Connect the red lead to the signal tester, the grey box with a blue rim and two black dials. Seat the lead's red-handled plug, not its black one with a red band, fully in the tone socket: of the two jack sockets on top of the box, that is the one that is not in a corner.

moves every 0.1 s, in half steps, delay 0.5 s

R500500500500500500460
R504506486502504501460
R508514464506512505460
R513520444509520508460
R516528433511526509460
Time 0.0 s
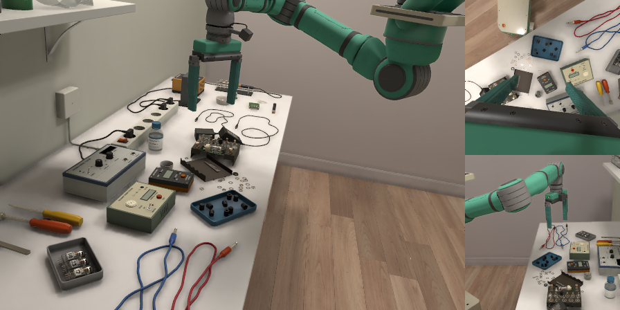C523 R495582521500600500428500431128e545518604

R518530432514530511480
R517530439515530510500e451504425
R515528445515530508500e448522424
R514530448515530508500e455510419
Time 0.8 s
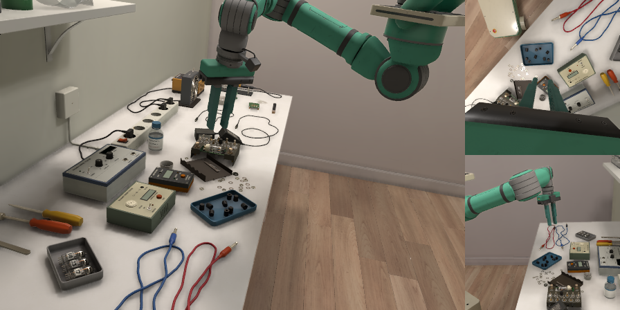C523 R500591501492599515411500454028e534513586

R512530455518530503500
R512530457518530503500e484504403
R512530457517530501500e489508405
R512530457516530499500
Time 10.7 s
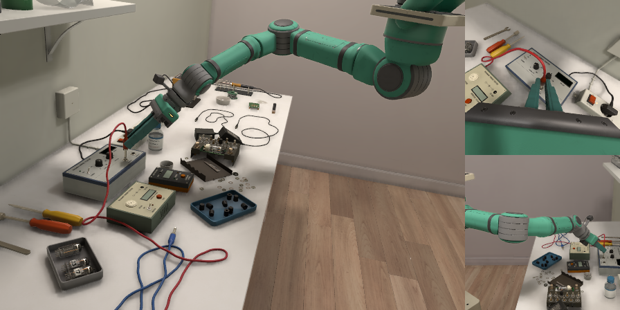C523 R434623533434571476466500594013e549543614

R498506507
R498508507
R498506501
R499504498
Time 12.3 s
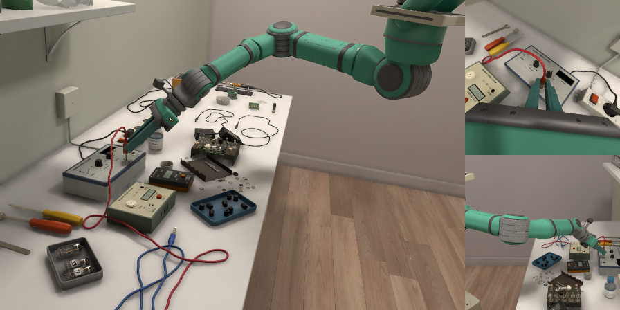C523 R434626534434571476466500594013e548545614

R500522500
R500526500
R500528500
hold
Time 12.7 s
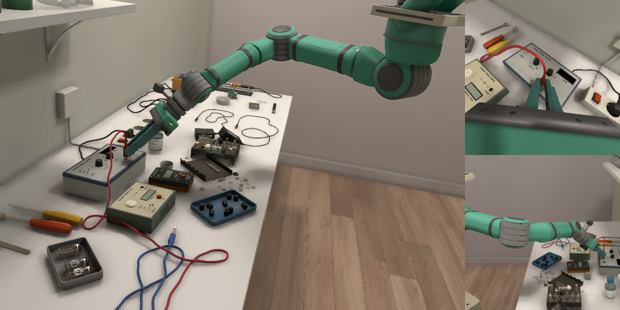C523 R434629534433571476466500594013e548549614

hold
R500516500e491492492
R500508500
R500504500
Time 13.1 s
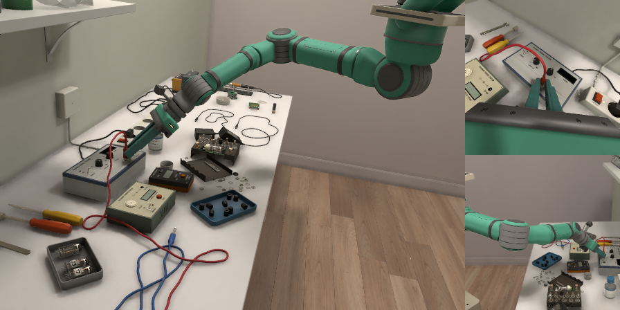C523 R434630534432570476466500594013e549551615

R500502500501500498521
hold
hold
hold
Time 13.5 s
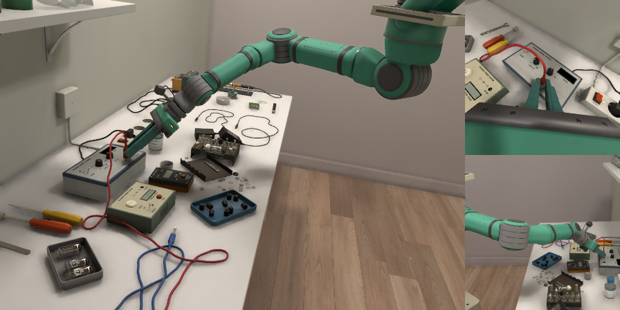C523 R434630534433570476466500594013e549551615

R502496501500500500517
R514480506
R531458512
R547436517e538446529
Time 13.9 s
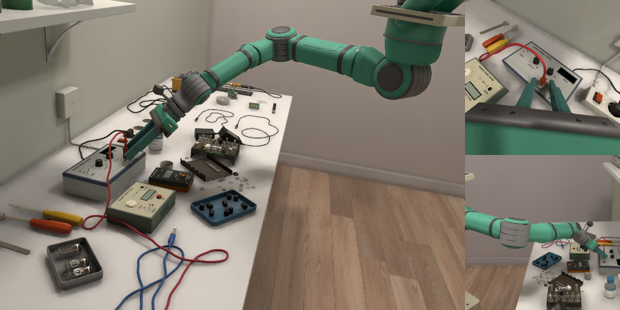C523 R434630534434571476466500594034e548549614

R556424519e544432531
R549432517e543440525
R537450512e532456518
R518472505
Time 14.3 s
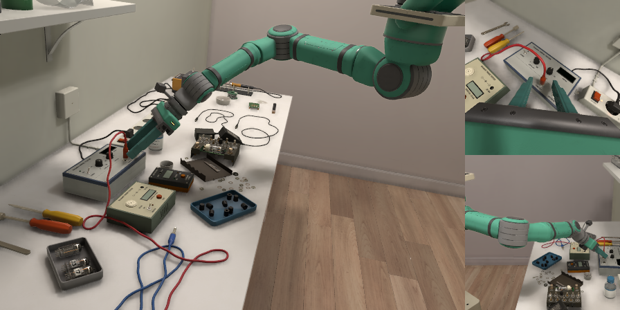C523 R436627535433571476466500594051e549548615

R507492502
hold
hold
hold
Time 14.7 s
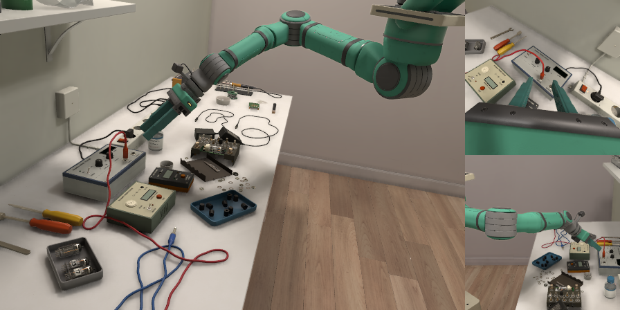C523 R447613538433571476466499594051e558536622

hold
hold
hold
hold
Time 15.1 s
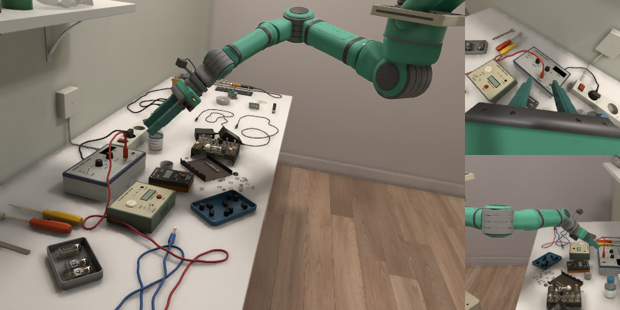C523 R449611539434571476466500594051e560533623

hold
hold
hold
hold
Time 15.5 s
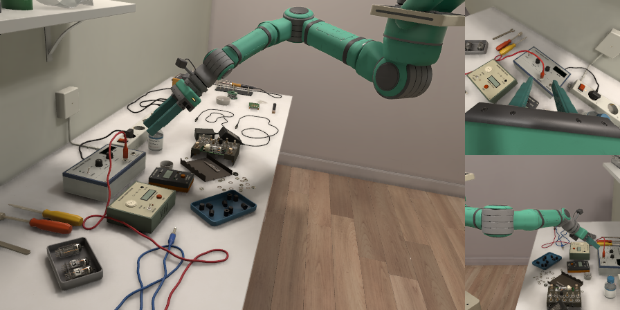C523 R449611539434571476466500594051e560533623

hold
hold
hold
hold
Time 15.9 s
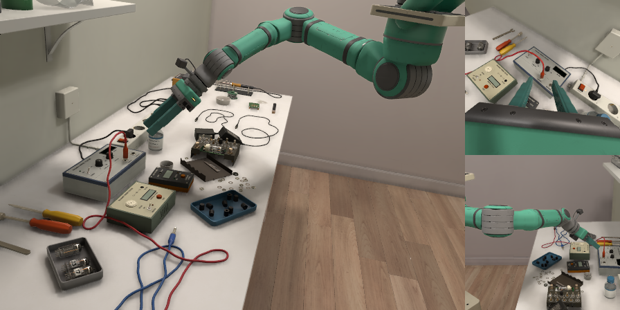C523 R449611539434571476466500594051e560533623

done
